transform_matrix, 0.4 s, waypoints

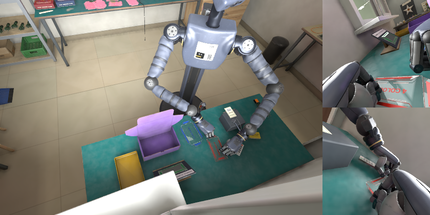R 507 143 791, 15 39 -91, 52 75 41, 0, tips 21 44 80, 18 44 123, 6 44 74, -10 41 66, -22 39 60. L 606 209 790, 25 -41 -88, -79 44 -43, 0, tips 22 -44 80, 17 -48 124, 6 -44 74, -10 -40 66, -22 -39 60. Base. Camera 1010 -158 1784, -54 -5 -84, -18 98 6
right matrix: -0.839 0.523 0.148 0.507 0.536 0.749 0.391 0.143 0.094 0.407 -0.909 0.791; gripper: 0.000; thumb: 0.021 0.044 0.080; index: 0.018 0.044 0.123; middle: 0.006 0.044 0.074; ring: -0.010 0.041 0.066; little: -0.022 0.039 0.060
left matrix: -0.562 -0.788 0.251 0.606 -0.800 0.439 -0.409 0.209 0.212 -0.431 -0.877 0.790; gripper: 0.000; thumb: 0.022 -0.044 0.080; index: 0.017 -0.048 0.124; middle: 0.006 -0.044 0.074; ring: -0.010 -0.040 0.066; little: -0.022 -0.039 0.060
base: 0.000 0.000 0.000

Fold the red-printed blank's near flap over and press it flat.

right matrix: -0.838 0.525 0.148 0.518 0.538 0.752 0.381 0.146 0.088 0.399 -0.913 0.798; index: 0.017 0.048 0.125; middle: 0.006 0.043 0.075; little: -0.023 0.039 0.059
left matrix: -0.561 -0.795 0.232 0.604 -0.799 0.446 -0.404 0.209 0.217 -0.412 -0.885 0.776; thumb: 0.022 -0.044 0.081; index: 0.017 -0.046 0.124; ring: -0.010 -0.041 0.067; little: -0.023 -0.039 0.059
